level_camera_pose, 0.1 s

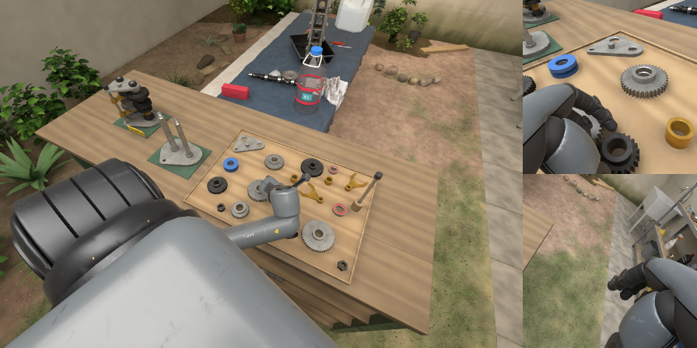R 576 389 -14, 0 100 0, 68 0 73, 96, tips 17 -13 122, 29 106 123, 6 107 125, -18 107 121. L 64 696 433, 35 89 29, 73 -6 -68, 36, tips 17 -10 123, 27 -82 125, 6 -44 75, -13 -40 67. Base. Head 43 54. Camera 720, 0 81 59, 100 0 0
R644597246500600500568500573096t500500500i500500500m500500500r500500500 L516674358535589529573494432036t500500500i500500500m500500500r500500500 B500500500 E500500

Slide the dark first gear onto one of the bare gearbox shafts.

L516674358535589529573494432026t500491500i499508500m500501500r500500499
